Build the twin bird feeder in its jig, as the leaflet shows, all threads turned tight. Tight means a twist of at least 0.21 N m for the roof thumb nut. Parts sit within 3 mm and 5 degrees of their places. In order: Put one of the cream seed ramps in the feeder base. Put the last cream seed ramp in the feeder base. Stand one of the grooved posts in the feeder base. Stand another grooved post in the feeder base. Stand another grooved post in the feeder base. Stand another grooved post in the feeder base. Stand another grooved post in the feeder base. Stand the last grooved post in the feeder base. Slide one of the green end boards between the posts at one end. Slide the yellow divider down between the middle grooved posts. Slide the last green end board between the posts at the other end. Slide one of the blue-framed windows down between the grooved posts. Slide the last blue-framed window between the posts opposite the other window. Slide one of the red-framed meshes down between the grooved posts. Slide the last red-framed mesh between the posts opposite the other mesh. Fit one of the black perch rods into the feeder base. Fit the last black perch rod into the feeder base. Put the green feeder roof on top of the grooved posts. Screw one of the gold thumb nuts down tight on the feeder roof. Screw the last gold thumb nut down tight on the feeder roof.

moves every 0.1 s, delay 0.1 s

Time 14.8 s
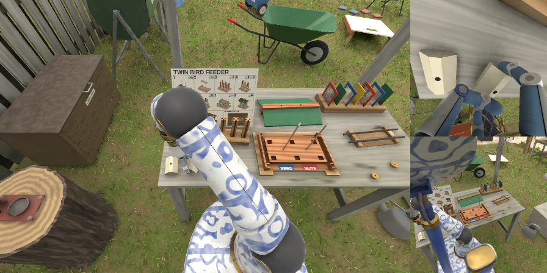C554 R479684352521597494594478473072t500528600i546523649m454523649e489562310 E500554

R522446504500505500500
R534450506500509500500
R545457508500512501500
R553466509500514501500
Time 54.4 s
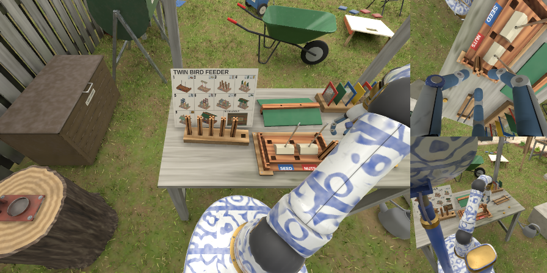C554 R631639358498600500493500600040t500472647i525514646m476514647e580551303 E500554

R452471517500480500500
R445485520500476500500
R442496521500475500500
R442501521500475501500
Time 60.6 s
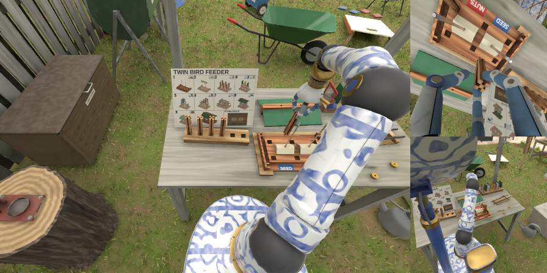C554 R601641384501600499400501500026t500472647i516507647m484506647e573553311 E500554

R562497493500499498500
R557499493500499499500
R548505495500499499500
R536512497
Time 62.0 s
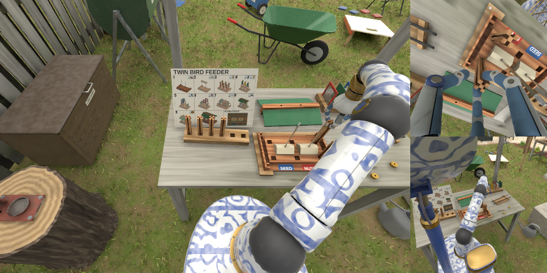C554 R636651380503600499400503498026t500472647i516507647m484506647e590571314 E500554

hold
R500501500500499501500
R500502500500498502500
hold
R500500500
hold
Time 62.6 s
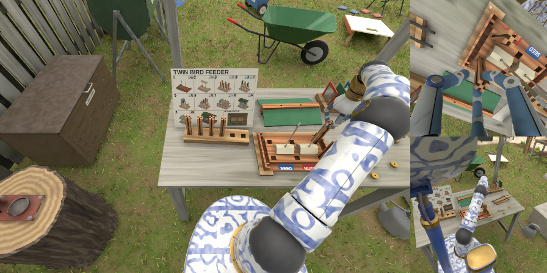C554 R636652380501600499400501496026t500472647i516507647m484506647e591572314 E500554

hold
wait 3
R500503499
R500506499
R500507500
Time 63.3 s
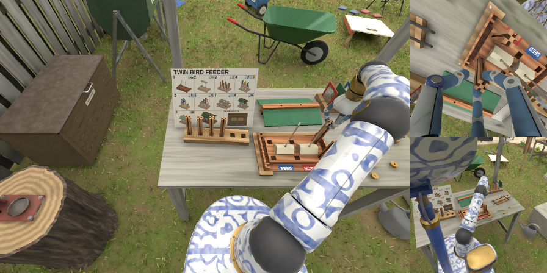C554 R636652380501600499400501496026t500472647i516507647m484506647e591572315 E500554

R500508500
R500510500
R500510500
R500506500
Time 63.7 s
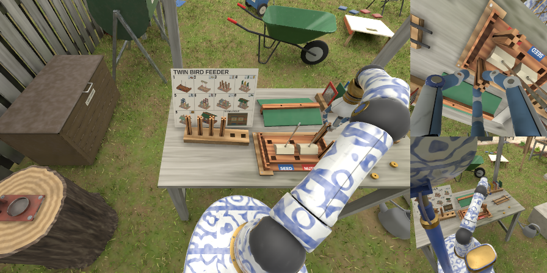C554 R636656380501600499400501496026t500472647i516507647m484506647e592573315 E500554

hold
hold
R500500500
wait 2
Ri496500498m505499498
Ri499500500m501500500
Rt500499500i501500500m499501500
Rt500498500i501501500m498501500
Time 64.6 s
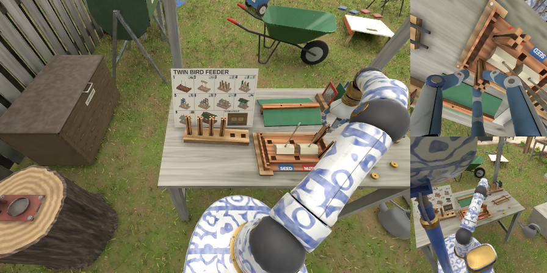C554 R636658380501600499400501496027t500472647i517507647m483506647e592574315 E500554

Rt500497500i502502500m498502500
Rt500496500i502502500m498502500
Ri506505500m494505500
Rt500499500i506505499m494506499
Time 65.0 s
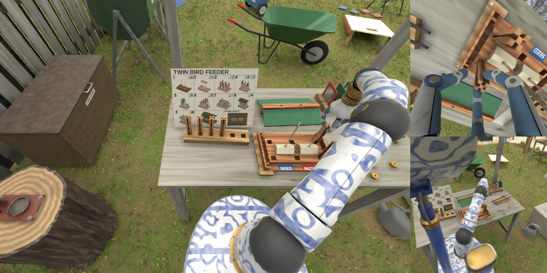C554 R636658380501600499400501496033t500468647i519509648m481508647e592574315 E500554

R500496500t500502500
R500490500t500504500
R498479500t500504500i501501500m499502500
R496467500i500501500m500501500
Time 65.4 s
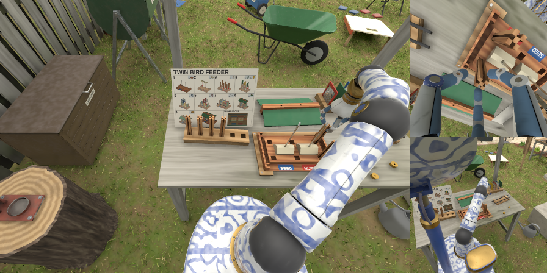C554 R635655380501600499400501496041t500470647i525513647m475513646e592573315 E500554

R486465501
R471471503
R457482505500501501500
R448495506500502501500e481476494
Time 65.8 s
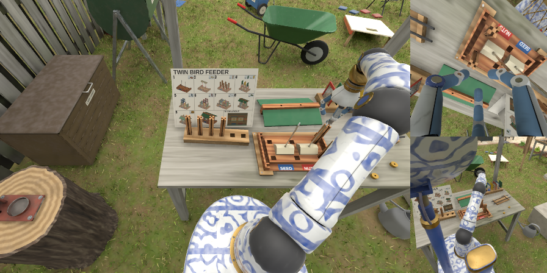C554 R626641381501600500400501496040t500472647i524513646m476514646e587565313 E500554

R444502506
R440504506500502501500
R438504506
R438504506500502501500
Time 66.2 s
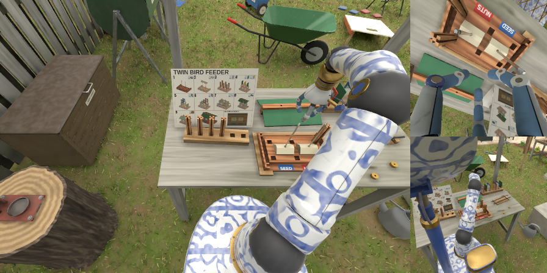C554 R601642384501600500400501500040t500472647i524514646m476514646e577555311 E500554

R438505506
R438505507500501500500
R438504507500502500500
R439504506500502501500
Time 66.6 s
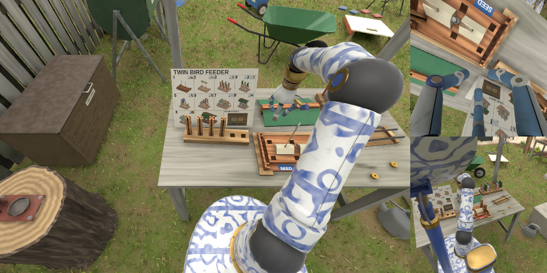C554 R573644387501600500400501502040t500472647i524514646m476514646e566549312 E500554

R439504506
R438504506500502501500
R439504506
R442504506500501501500
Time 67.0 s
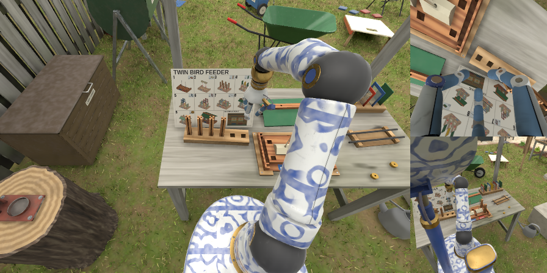C554 R545646389501600500400501505040t500472647i524514646m476514646e555548316 E500554

R450504506500501501500
R460504504
R473506503501501500500
R486509501
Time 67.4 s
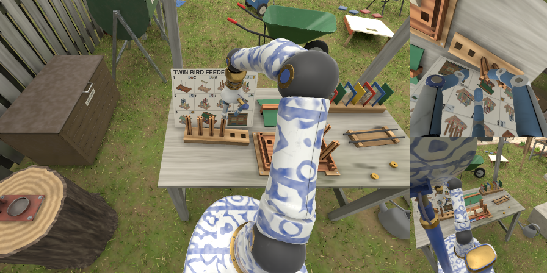C554 R525648391500600500400500506040t500472647i524514646m476514646e545551320 E500554

R495508500500500501500
R499504500
R501501500
hold
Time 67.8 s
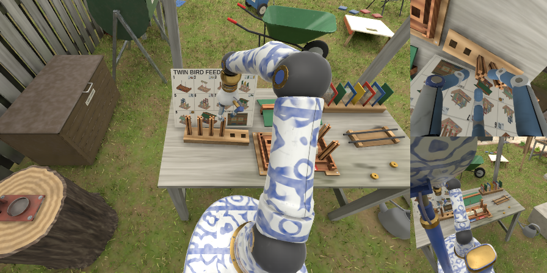C554 R522651391500600500400500507040t500472647i524514646m476514646e544552322 E500554

hold
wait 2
R501503500
R501508500500499500500
R502514500
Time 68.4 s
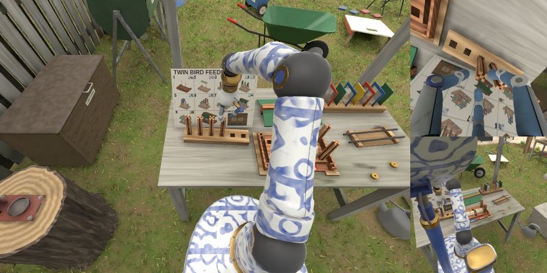C554 R523652391500600500400500506040t500472647i524514646m476514646e544552322 E500554

R502517500500499500500
R501515499
R499510500
R499504500
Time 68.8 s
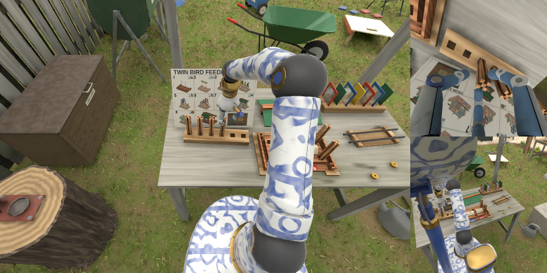C554 R523659391500600500400500505040t500472647i524514646m476514646e544555324 E500554

R500501500
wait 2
Ri494496501m506497501
Ri492496500m507496500
Ri492495499m508496499
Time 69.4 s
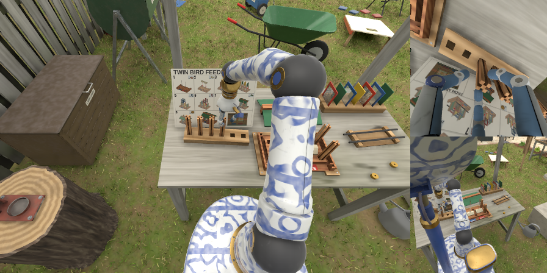C554 R523660391500600500400500505039t500472647i524513647m476513647e544555325 E500554

Ri490495498m509495498
Ri490495497m509495498
Ri490495497m510495498
Rm510497497
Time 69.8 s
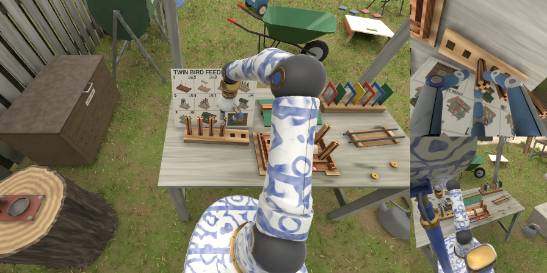C554 R523659391500600500400500505028t500472647i516508647m483508647e544555325 E500554

Ri491498497
Rm509499497
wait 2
R500493500
R500485500
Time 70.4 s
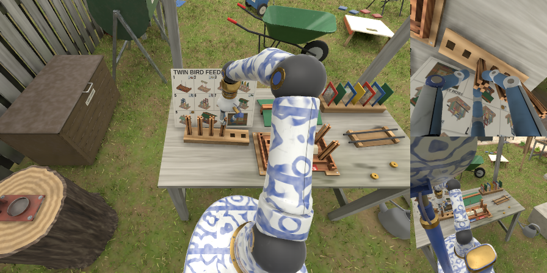C554 R523659391500600500400500505026t500472647i516506647m483507647e544555325 E500554

R501475499
R503467498
R513463495
R524462491500499499500
